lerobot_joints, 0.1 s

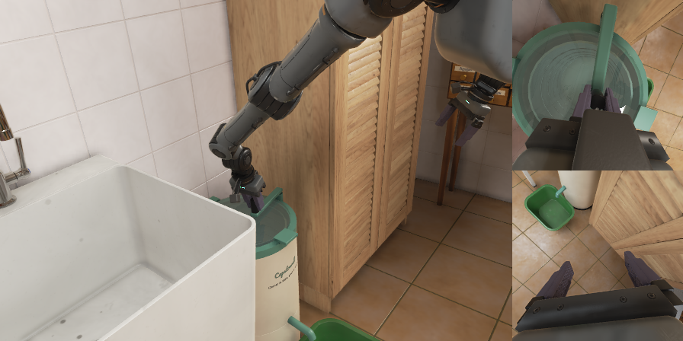R joints 78 46 -121 91 -25 1 -147, 507 -199 787, 21 41 -89, 96 11 28, 94. L joints 38 28 -32 16 -47 -11 2, 525 425 620, 26 -22 -94, -64 -77 1, 26. Torso joints 448. Base. Camera -608 546 1333, 88 -10 -46, -15 -99 -8
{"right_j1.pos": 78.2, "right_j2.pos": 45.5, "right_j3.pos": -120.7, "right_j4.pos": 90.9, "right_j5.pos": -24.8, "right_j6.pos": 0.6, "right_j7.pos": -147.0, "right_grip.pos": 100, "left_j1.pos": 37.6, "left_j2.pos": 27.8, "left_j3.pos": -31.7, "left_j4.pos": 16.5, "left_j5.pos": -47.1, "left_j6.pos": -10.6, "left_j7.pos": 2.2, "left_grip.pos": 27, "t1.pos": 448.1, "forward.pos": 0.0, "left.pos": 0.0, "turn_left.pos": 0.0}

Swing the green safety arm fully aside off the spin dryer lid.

{"right_j1.pos": 78.4, "right_j2.pos": 45.6, "right_j3.pos": -120.7, "right_j4.pos": 90.8, "right_j5.pos": -25.0, "right_j6.pos": 0.8, "right_j7.pos": -147.0, "right_grip.pos": 100, "left_j1.pos": 38.8, "left_j2.pos": 26.9, "left_j3.pos": -32.2, "left_j4.pos": 13.8, "left_j5.pos": -46.4, "left_j6.pos": -10.0, "left_j7.pos": 1.4, "left_grip.pos": 0, "t1.pos": 446.2, "forward.pos": -0.2, "left.pos": 0.0, "turn_left.pos": 0.0}
